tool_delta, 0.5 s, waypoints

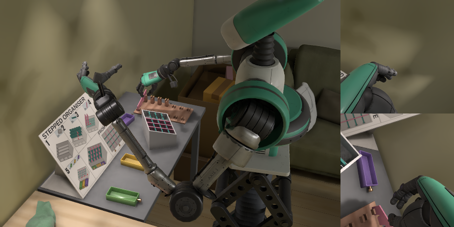R -108 1020 1723, -22 93 30, -96 -15 -25, 15, tips 15 32 124, 24 62 125, 6 62 125, -10 40 66, -22 40 59. L -211 587 1158, 26 -17 95, 95 -13 -28, 96, tips 15 12 123, 21 -106 124, 4 -106 125, -13 -107 122, -28 -104 102. Base. Camera 1920, 1 55 84, 100 -1 0

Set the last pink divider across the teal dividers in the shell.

R446504548526493557500t500500500i500500500m500500500r500500500l500500500 B500500500
